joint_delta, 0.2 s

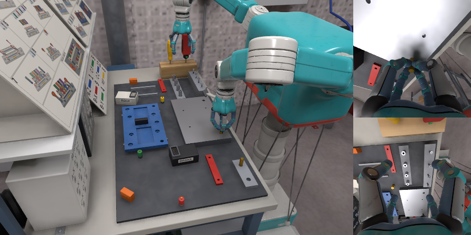R joints 99 85 -83 123 -70 86 106, 369 -309 201, 0 0 -100, -65 76 0, 100, tips 0 -57 123, 57 0 123, 0 57 123, -57 0 123. L joints 106 40 -103 125 -84 65 -5, 314 112 62, 0 9 -100, -27 -96 -9, 5, tips 0 9 122, 9 0 122, 0 -10 122, -9 0 122. Torso joints 459. Base. Camera 625 780 636, -17 -79 -60, -98 21 1

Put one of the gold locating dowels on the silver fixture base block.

R500500500500500500500501t500500500i500500501m500500501r500500501 L497496498498494498503495t500479483i468499473m500533470r532499473 B500500500
